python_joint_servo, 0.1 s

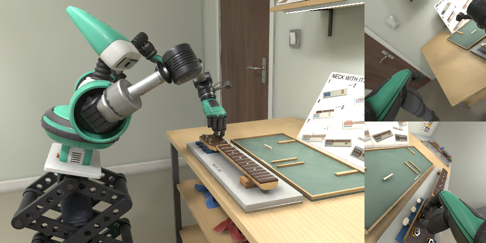R joints 141 23 -119 102 100 -104 151, 518 -135 67, 1 0 -100, 10 -99 0, 7, tips 12 30 125, 16 58 126, 7 45 63, -10 42 56, -22 42 51. L joints 112 75 -46 136 93 -104 58, 403 230 224, 0 0 -100, -100 0 0, 96, tips 15 12 123, 21 -106 124, 4 -106 125, -13 -107 122, -28 -104 102. Torso joints 114. Base. Camera 88 -1277 432, 24 94 -25, 97 -26 -5
right.servo_j([2.460, 0.402, -2.073, 1.772, 1.743, -1.818, 2.639])
right.gripper.move(0.007)
right.move_thumb(0.012, 0.030, 0.125)
right.move_index(0.016, 0.058, 0.126)
right.move_middle(0.007, 0.045, 0.063)
right.move_ring(-0.010, 0.042, 0.056)
right.move_little(-0.022, 0.042, 0.051)
left.servo_j([1.951, 1.314, -0.803, 2.373, 1.616, -1.814, 1.009])
left.gripper.move(0.096)
left.move_thumb(0.015, 0.012, 0.123)
left.move_index(0.021, -0.106, 0.124)
left.move_middle(0.004, -0.106, 0.125)
left.move_ring(-0.013, -0.107, 0.122)
left.move_little(-0.028, -0.104, 0.102)
torso.move(0.114)
base.move(0.000, 0.000, 0.000)

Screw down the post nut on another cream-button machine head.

right.servo_j([2.496, 0.487, -2.072, 1.928, 1.582, -1.710, 2.401])
right.gripper.move(0.013)
right.move_thumb(0.014, 0.025, 0.125)
right.move_index(0.015, 0.065, 0.126)
right.move_middle(0.007, 0.045, 0.065)
right.move_ring(-0.010, 0.041, 0.058)
right.move_little(-0.022, 0.041, 0.052)
left.servo_j([1.949, 1.315, -0.805, 2.376, 1.615, -1.812, 1.011])
